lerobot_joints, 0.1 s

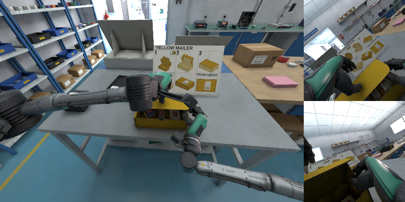R joints 49 43 -87 118 -53 -95 157, 506 -110 110, 94 27 -20, 34 -80 49, 6, tips 18 36 124, 21 61 127, 4 52 123, -12 50 120, -28 54 109. L joints 82 38 -76 129 23 -82 72, 492 -4 200, 41 -10 -91, -87 23 -42, 49, tips 15 -15 124, 21 -79 125, 4 -79 125, -12 -79 121, -28 -82 109. Torso joints 237. Base. Head 6 35. Camera 146 9 475, 73 8 -67, 10 -99 -1
{"right_j1.pos": 48.6, "right_j2.pos": 42.5, "right_j3.pos": -87.1, "right_j4.pos": 118.2, "right_j5.pos": -53.4, "right_j6.pos": -95.3, "right_j7.pos": 157.0, "right_grip.pos": 6, "right_thumb_x.pos": 18.0, "right_thumb_y.pos": 35.5, "right_thumb_z.pos": 124.5, "right_index_x.pos": 20.8, "right_index_y.pos": 60.9, "right_index_z.pos": 127.2, "right_middle_x.pos": 4.0, "right_middle_y.pos": 52.2, "right_middle_z.pos": 122.7, "right_ring_x.pos": -12.0, "right_ring_y.pos": 50.1, "right_ring_z.pos": 119.9, "right_little_x.pos": -27.9, "right_little_y.pos": 53.7, "right_little_z.pos": 109.4, "left_j1.pos": 81.7, "left_j2.pos": 37.7, "left_j3.pos": -75.9, "left_j4.pos": 129.1, "left_j5.pos": 23.3, "left_j6.pos": -81.8, "left_j7.pos": 72.4, "left_grip.pos": 51, "left_thumb_x.pos": 15.3, "left_thumb_y.pos": -15.1, "left_thumb_z.pos": 124.1, "left_index_x.pos": 20.9, "left_index_y.pos": -78.7, "left_index_z.pos": 125.5, "left_middle_x.pos": 4.0, "left_middle_y.pos": -78.7, "left_middle_z.pos": 125.1, "left_ring_x.pos": -12.1, "left_ring_y.pos": -79.2, "left_ring_z.pos": 121.4, "left_little_x.pos": -27.6, "left_little_y.pos": -81.5, "left_little_z.pos": 109.1, "t1.pos": 237.1, "forward.pos": 0.0, "left.pos": 0.0, "turn_left.pos": 0.0, "pan.pos": 5.9, "tilt.pos": 34.8}

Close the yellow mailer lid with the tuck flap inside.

{"right_j1.pos": 48.7, "right_j2.pos": 42.6, "right_j3.pos": -87.1, "right_j4.pos": 118.2, "right_j5.pos": -53.3, "right_j6.pos": -95.2, "right_j7.pos": 156.9, "right_grip.pos": 36, "right_thumb_x.pos": 15.9, "right_thumb_y.pos": 19.7, "right_thumb_z.pos": 124.5, "right_index_x.pos": 20.8, "right_index_y.pos": 76.3, "right_index_z.pos": 124.7, "right_middle_x.pos": 4.0, "right_middle_y.pos": 70.2, "right_middle_z.pos": 124.8, "right_ring_x.pos": -12.0, "right_ring_y.pos": 67.0, "right_ring_z.pos": 120.9, "right_little_x.pos": -28.6, "right_little_y.pos": 70.9, "right_little_z.pos": 109.5, "left_j1.pos": 81.7, "left_j2.pos": 37.7, "left_j3.pos": -75.9, "left_j4.pos": 129.1, "left_j5.pos": 23.3, "left_j6.pos": -81.8, "left_j7.pos": 72.4, "left_grip.pos": 51, "left_thumb_x.pos": 15.7, "left_thumb_y.pos": -14.9, "left_thumb_z.pos": 124.1, "left_index_x.pos": 21.0, "left_index_y.pos": -78.7, "left_index_z.pos": 125.5, "left_middle_x.pos": 4.0, "left_middle_y.pos": -78.7, "left_middle_z.pos": 125.1, "left_ring_x.pos": -12.1, "left_ring_y.pos": -79.3, "left_ring_z.pos": 121.4, "left_little_x.pos": -27.7, "left_little_y.pos": -81.1, "left_little_z.pos": 108.8, "t1.pos": 237.1, "forward.pos": 0.1, "left.pos": 0.1, "turn_left.pos": 0.0, "pan.pos": 6.0, "tilt.pos": 34.8}
